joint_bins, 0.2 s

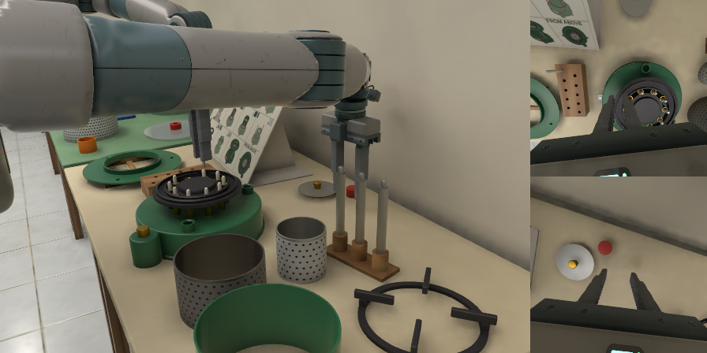R joints 83 3 -96 42 -90 80 -140, 776 -44 846, 0 0 -100, 0 -100 0, 54. L joints 102 36 -110 117 93 -74 78, 531 159 938, 0 0 -100, 0 -100 0, 19. Torso joints 708. Base. Camera 58 -743 1274, 54 76 -37, 81 -59 -5

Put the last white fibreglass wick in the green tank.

128 128 128 128 128 128 128 108 128 142 126 116 130 126 101 43 129 128 128 128
